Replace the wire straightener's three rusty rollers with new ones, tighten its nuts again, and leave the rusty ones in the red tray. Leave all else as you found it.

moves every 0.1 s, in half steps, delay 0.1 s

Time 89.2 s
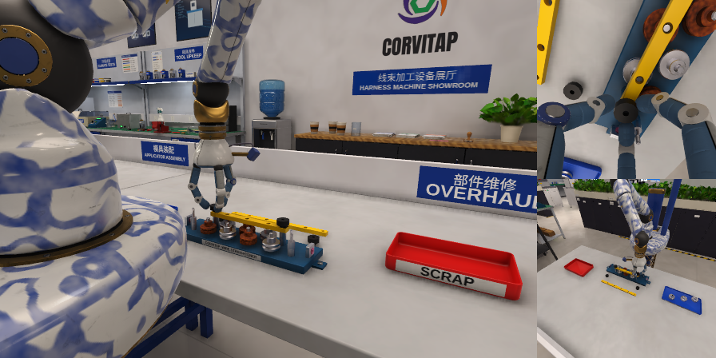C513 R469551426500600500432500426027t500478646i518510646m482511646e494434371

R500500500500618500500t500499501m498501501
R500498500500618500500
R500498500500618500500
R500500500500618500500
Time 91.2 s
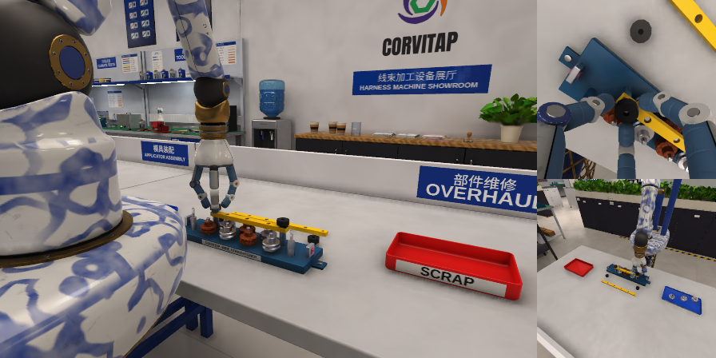C513 R468552426499600500589500453030t500477647i520511647m480512646e453422383

R500500500500616500500
R501500497500618500500
R499500498500620500500
R500500500499608498500
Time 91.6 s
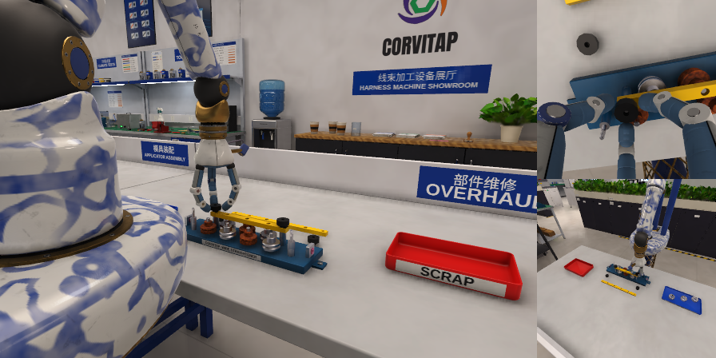C513 R468552426499600500520500402030t500477647i520511647m480512646e446423385

R500500500499568498500
hold
hold
hold
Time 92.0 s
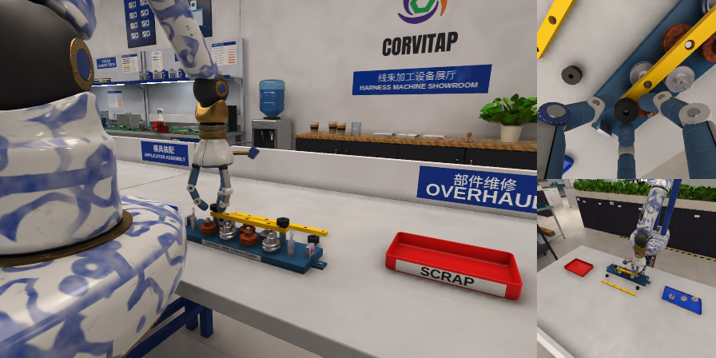C513 R468552426499600500468500405030t500477647i520511647m480512646e441424386

R500500500500502500500t500503500i497499500m502499500
R501500502500504500500t500505500i495497500m504498500
R501498502500500500500
R500498500500496500500t500505500i495497500m504498500e491500501
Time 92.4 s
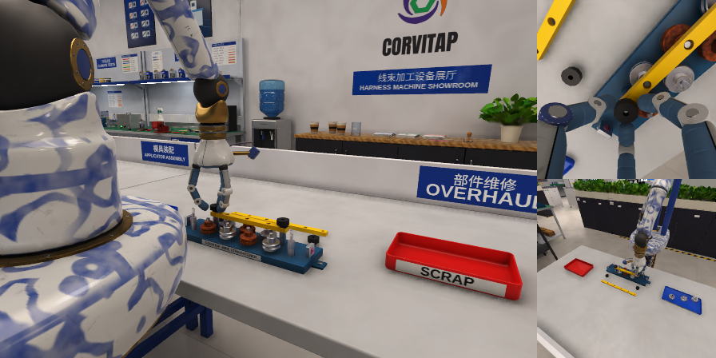C513 R468552426499600500466499406026t500479647i518511647m481511647e441424386

R499500498500494500500t500501500i499500500m504498500
R499500498500486500500t500503499i495497498m504498499
R500500500500446500500t500509495i487493493m511494494
R500500500500404500500t500515493i481489489m517491490
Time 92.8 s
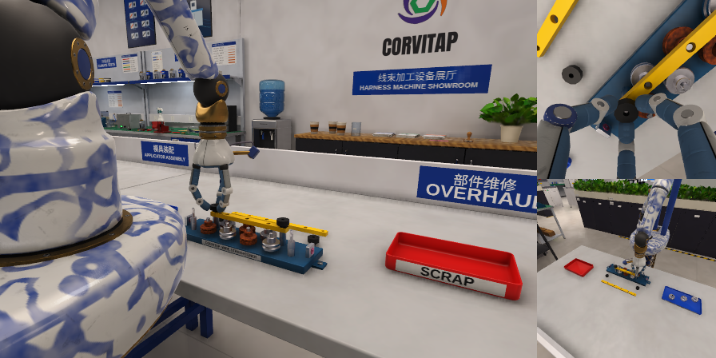C513 R468552426499600500472500404022t500481647i516510647m484509647e440424387

R500500500500386500500t500513494i484491491m515492492
R499498498500384500500t500514494i483490490m516491491
R499498498500380500500t500515492i481489488m518490489
R499500498500382500500t500516492m519490488
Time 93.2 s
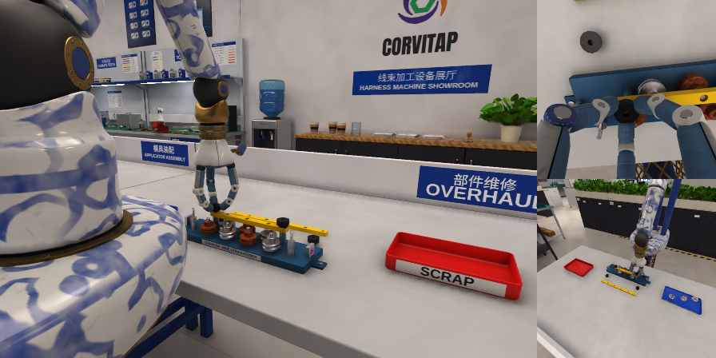C513 R469552426500600500549500413019t500482646i515508646m484509646e447422385

R499498498498380501500i480489488
R499498498498380501500m519489489
R501498497500380500500
R501498497500382500500
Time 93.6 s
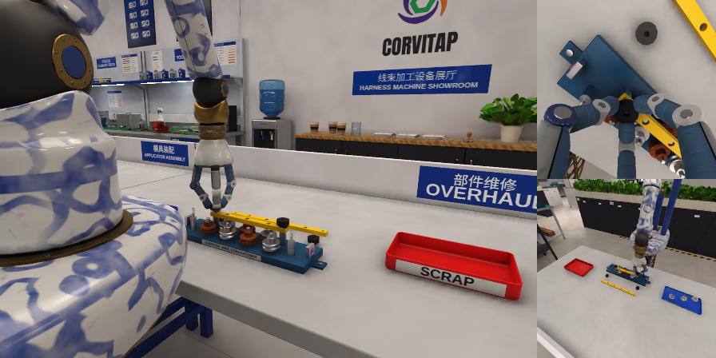C513 R468552426500600500599500484019t500483646i515508646m485509646e454422383

R502498499498380501500
R502498499498382501500
R502498499500384500500
R502498499500382500500
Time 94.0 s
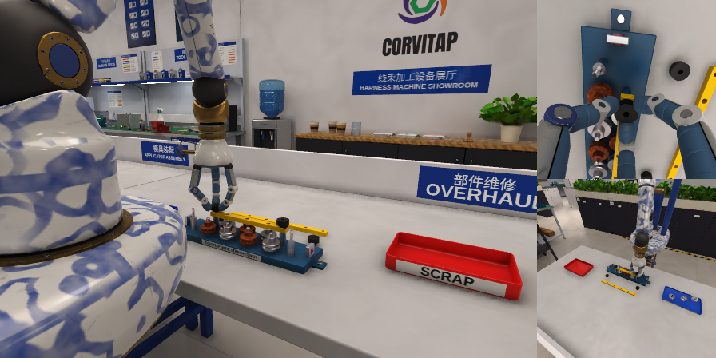C513 R468552426500600500574500567019t500483646i515508646m484509646e462422380

R502498499498382501500e546508487
R502500499498380501500
R502500499500382500500
R502498499500382500500
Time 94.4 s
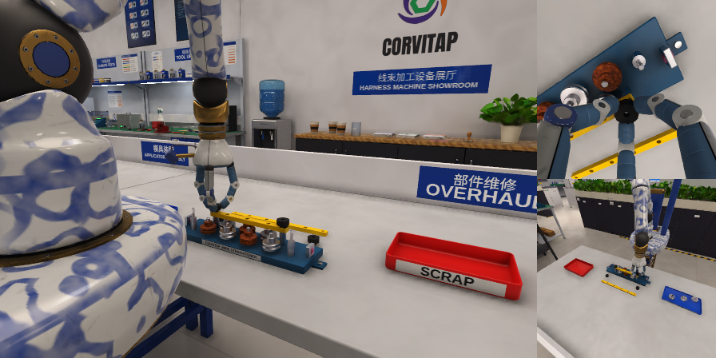C513 R468551426500600500494500600019t500483646i515508646m484509646e470423378

R501498502498382501500
R501500502498380501500
R500500500500382500500
R500498500500380500500
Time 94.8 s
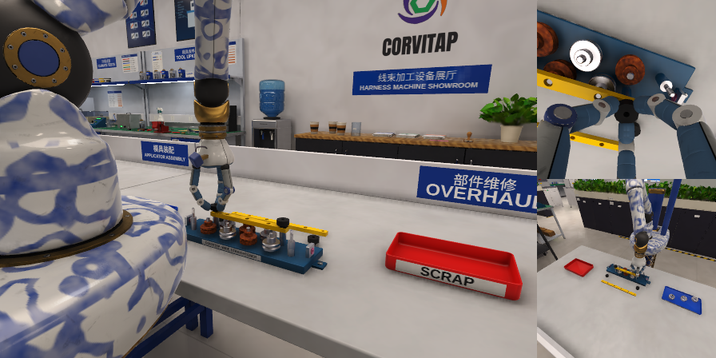C513 R469551426500600500419500559019t500483646i515508646m484509646e479426376

R500498500500382500500
R500500500500380500500
R500500500500380500500
R500498500500382500500e545528485
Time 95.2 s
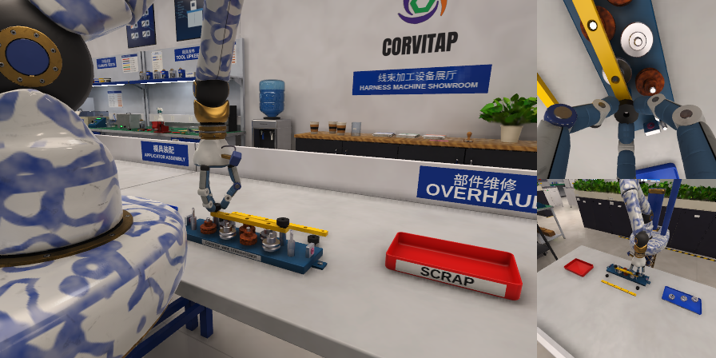C513 R469551426500600500404500473019t500483646i514508646m484509646e487429373

R500500500500380500500
R497500499498382501500
R497500499498380501500e542534488
R497500499500390500500
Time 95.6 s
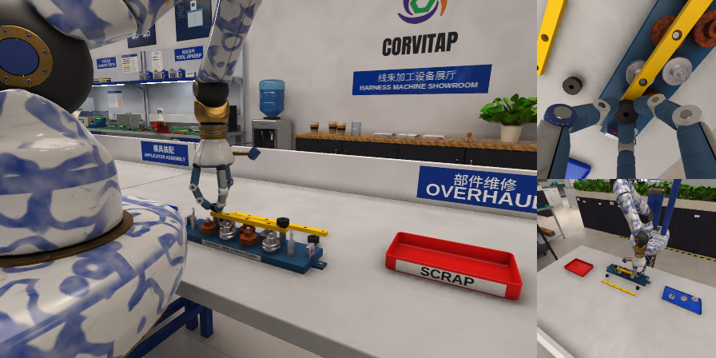C513 R469551426501600500461500408019t500483646i514508646m484509646e496435370

R499500498501430502500e527522490
hold
R499500498500496500500
Rt500513494i484491491m517491490
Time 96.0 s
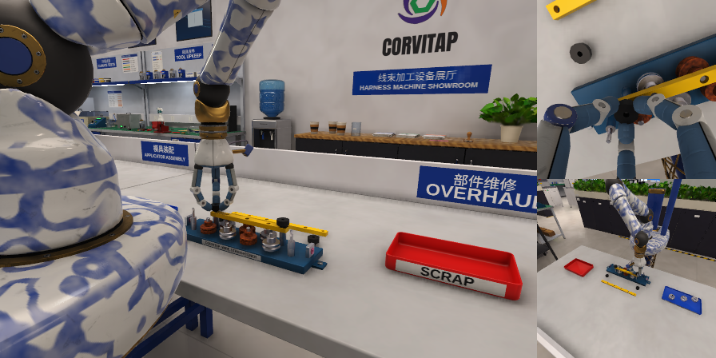C513 R469551426500600500513500401018t500483646i515508646m484509646e502440368

Rt500508496i490495495m510494494
R499498498500504500500t500503499i496498499m504498499
R499498498500508500500t500499500i500501500m499500500
R499498498500510500500t500499500i501500500
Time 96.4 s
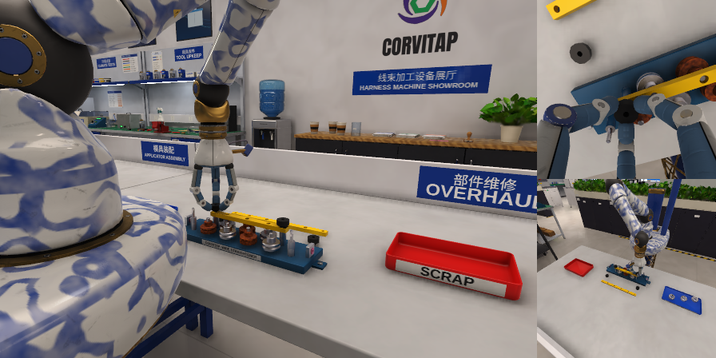C513 R469551426500600500512500401020t500482646i515508647m484509646e502440369

R499500498500518500500t500499499i501501499m498501499
R499500498500556500500t500499499i501501499
R498500501500596500500t500497499i502502499m497502500
R500498500500616500500i502502500e470476509
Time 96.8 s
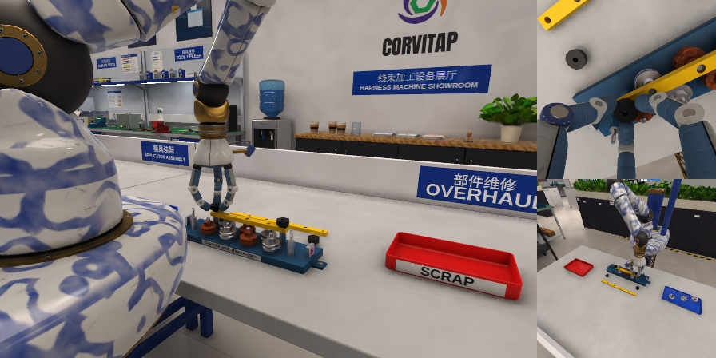C513 R469551426500600500491500400024t500480646i518509647m482510646e500438369

R500498500500618500500t500498500i502502500
R500500500500618500500t500499501
R500500500500620500500
R500498500500618500500i501501500
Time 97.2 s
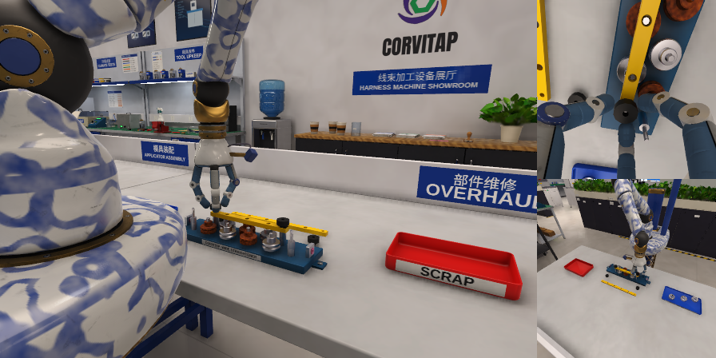C513 R469551426500600500418500443029t500477646i519511646m480511646e492432371

R500498500500618500500
R500500500500616500500
R500500500500618500500
R500498500500618500500
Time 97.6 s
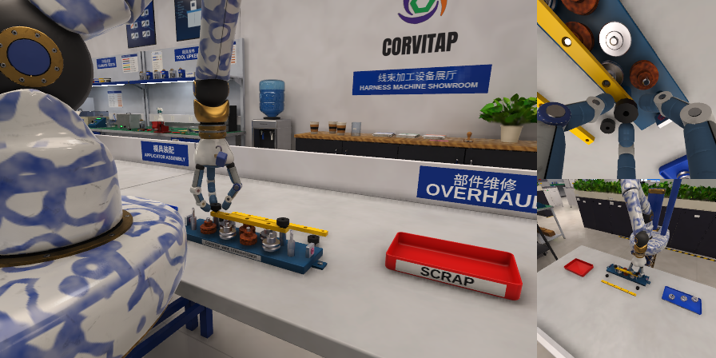C513 R469551426500600500404500528030t500477647i520512646m480511646e483427374

R500500500500616500500
R500500500500616500500
R500500500500618500500e468490509
R500498500500618500500
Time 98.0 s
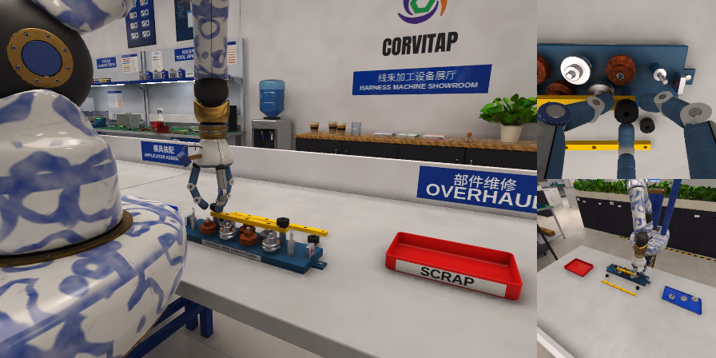C513 R469551426500600500461500592030t500477647i520512646m480511646e475424376

R502500499500618500500
R500500500500620500500
R500500500500618500500
R500498500500618500500
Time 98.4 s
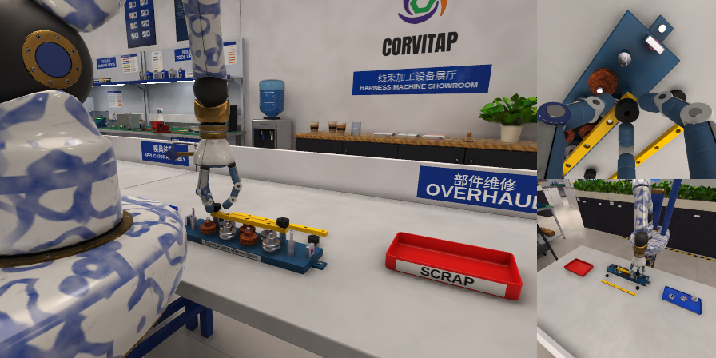C513 R469551426499600500547500588030t500477647i520512646m480511646e467422379

R500498500500618500500
R500500500500618500500
R500500500499616498500
R500500500499618498500e468500509
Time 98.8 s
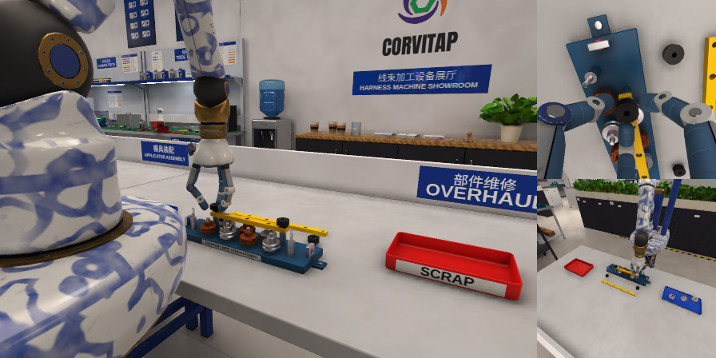C513 R469551426499600500598501519030t500477647i520512646m480511646e459422381

R500500500502618499500
R502500499502618499500
R499498498500618500500
R499500498500616500500
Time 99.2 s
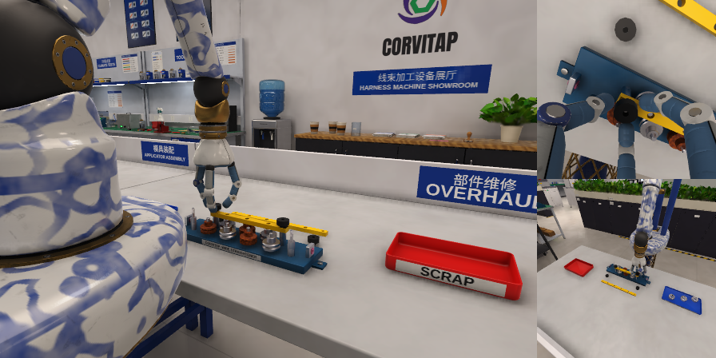C513 R469551426500600500576500435030t500477647i520512646m480511646e452422383

R500500500500616500500
R500500500500618500500
R500500500500610500500
R500500500500568500500
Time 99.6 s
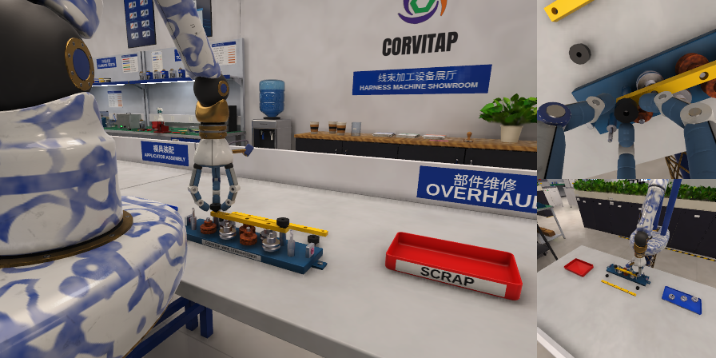C513 R468551426499600500498500400030t500477647i520512646m480511646e444423385

R500500500499524498500
hold
hold
R500500500500502500500t500503500i498499500m502499500
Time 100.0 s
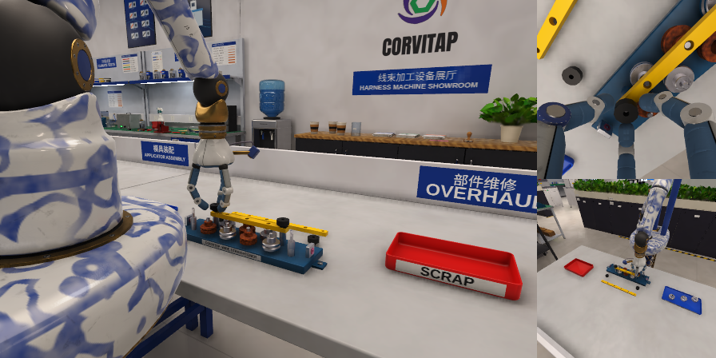C513 R468552426500600500468500405030t500477647i520512646m480511646e441424386

Rt500505500i496498500m503498500
Rt500505500
R500500500500496500500t500505500i496498500m504498500
R500500500500494500500t500500499i496498500
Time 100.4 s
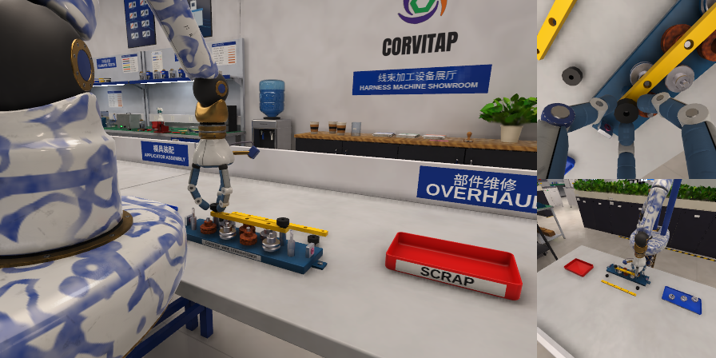C513 R468552426500600500467500406024t500480647i518511646m482510646e440424386

R500498500500486500500t500500499i496497500m500501500
R500500500500446500500t500505498i496497498m505498498
R500500500500404500500t500512496i489493494m512493494e538490490
R500500500500384500500t500514495i486490491m515491492
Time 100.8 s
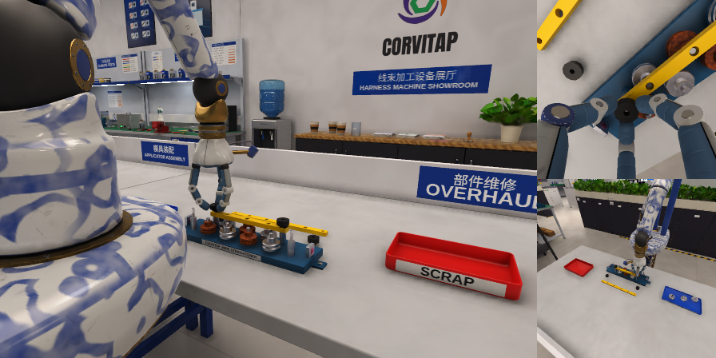C513 R468552426500600500485500401022t500481646i516510647m483510646e442424386

R500498500500382500500t500514494i485488490m516490491
R500498500498382501500t500515493i484487489m517489490
R500498500498380501500t500516492i483486488m518489489
R500498500501382502500
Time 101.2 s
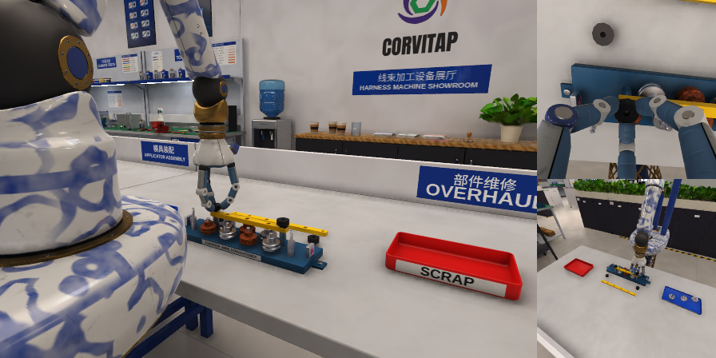C513 R468552426500600500567500426019t500483646i514511646m485509646e451422384

R500498500501382502500
R500498500500380500500
R500498500500380500500
R500498500500380500500
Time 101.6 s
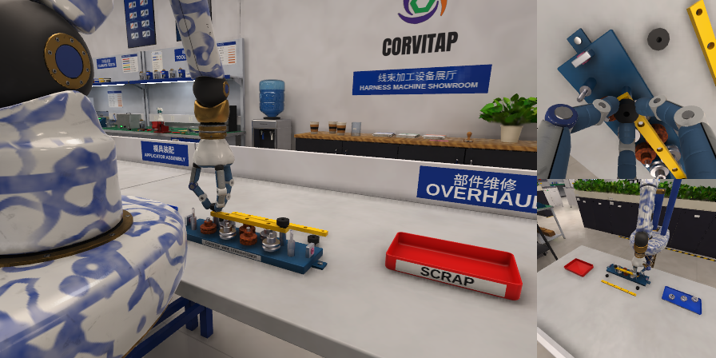C513 R469551426500600500600500505019t500483646i514510646m485509646e458422381

R500498500500382500500i484485488
R500498500500382500500
R500498500500382500500
R499498498500380500500e542508488
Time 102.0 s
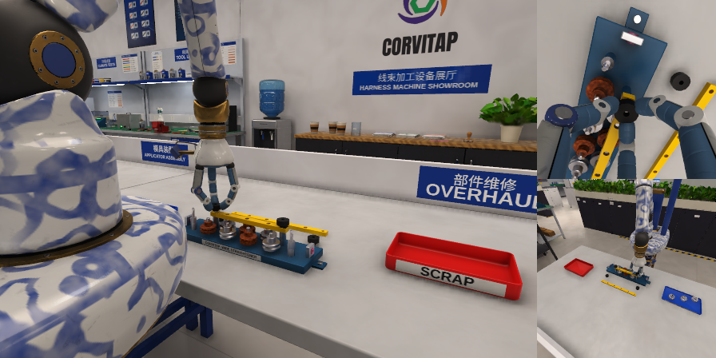C513 R469551426500600500558500581019t500483646i514510646m485509646e465422379

R499500498500380500500
R500498500498382501500
R500498500498380501500
R500500500500382500500
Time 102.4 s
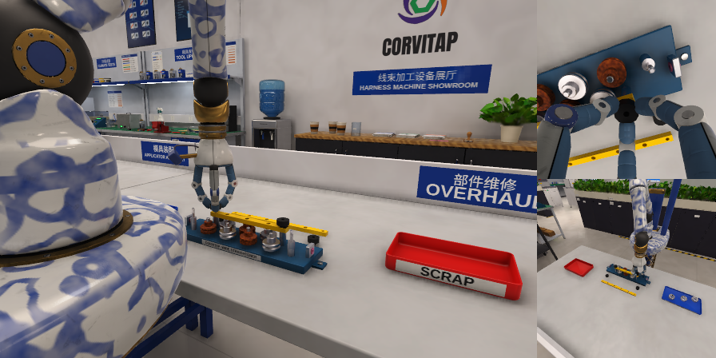C513 R469551426500600500473500596018t500483646i514510646m485509646e474424377

R499498498500382500500
R499498498500380500500i484484489m517488490
R500500500500382500500
R499500498500382500500e545522485
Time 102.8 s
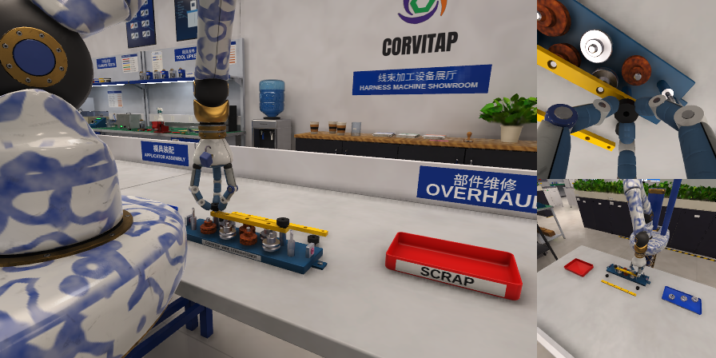C513 R469551426500600500408500538018t500483646i514510646m485509646e482427374

R499498498498382501500
R502498499498380501500
R502500499501380502500
R502500499501382502500
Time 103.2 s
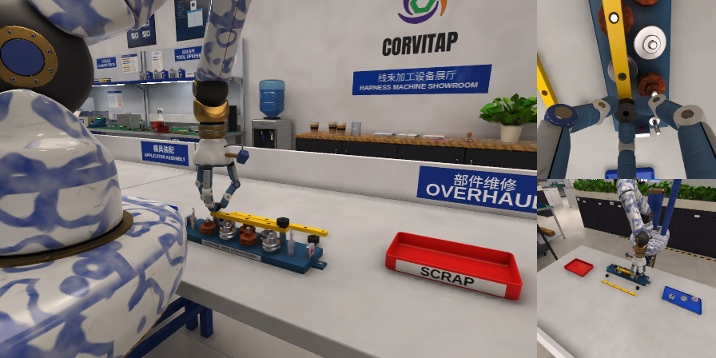C513 R469551426500600500412500452019t500483646i515509646m485509646e491432372

R500500500500382500500
R500500500500382500500
R500498500500388500500e536532489
R500500500500432500500
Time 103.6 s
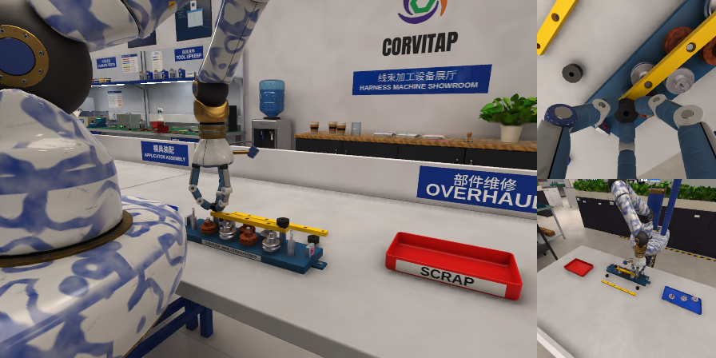C513 R469551426500600500482500402018t500483646i515509646m485509646e499438369

R500500500500476500500
Ri484484488m516488490
Rt500512495i490488493m509491494
Rt500509496i492492495m507493496
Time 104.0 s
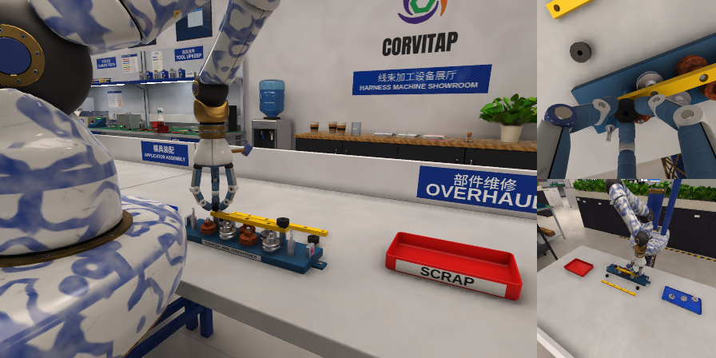C513 R469551426500600500513500401018t500482646i515509646m485509646e502440368

R500498500500502500500t500503499i497497499m503498499
R500498500500506500500t500500499i500501500m500501500
R500498500500510500500t500499500i501501500m499501500
R500500500500518500500t500499499i501501499
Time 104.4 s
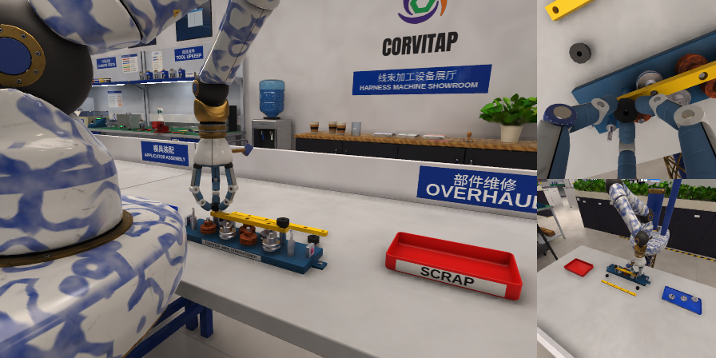C513 R469551426500600501510500400022t500481647i516510647m484510647e502440368

R500500500500556500500t500498499i502501499m498500499
R500500500500596500500t500497500i503501500m497501500
R500498500500614500500t500497500m497501499
R500498500500618500500m498501500
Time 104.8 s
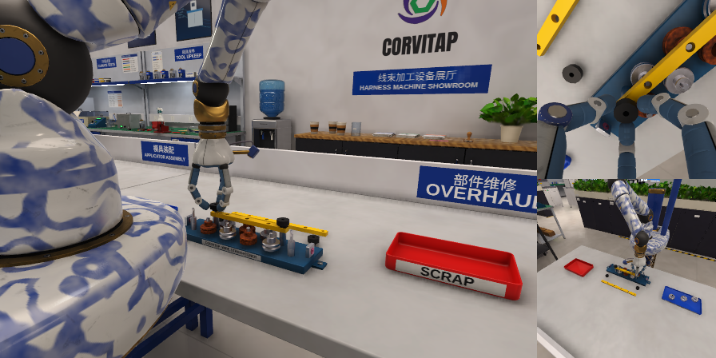C513 R469551426500600500460500408027t500478646i518511646m482511646e498437369

R500500500500618500500
R500500500500618500500i501500500e466478510
R500498500500620500500m499500501
R500498500500618500500
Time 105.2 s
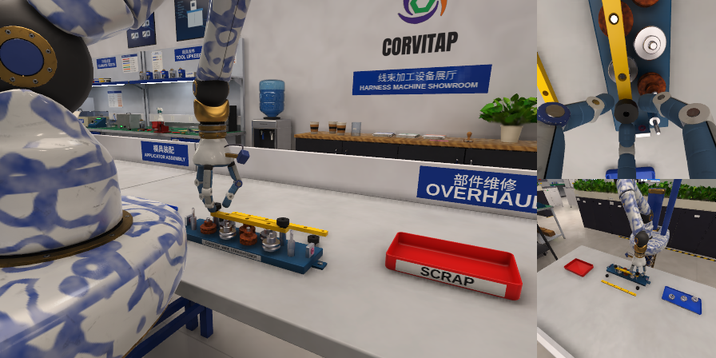C513 R469551426500600500404500474030t500477646i519511646m481512646e490431372

R498500501500616500500
R500500500500618500500
R500498500500618500500
R500498500500618500500
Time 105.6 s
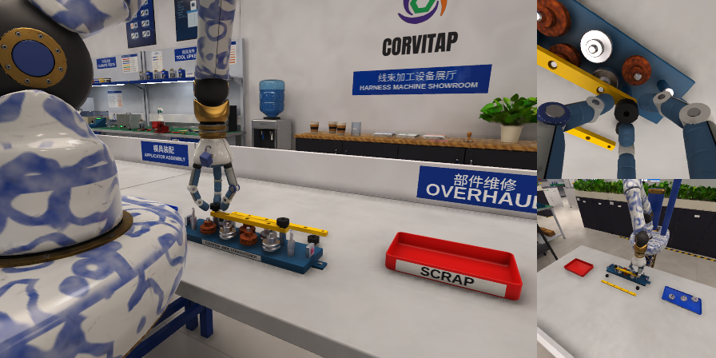C513 R469551426500600500419500558030t500477646i520511646m480512647e481426374

R500500500500618500500
R500500500500616500500
R500498500500618500500e469490510
R500498500500620500500
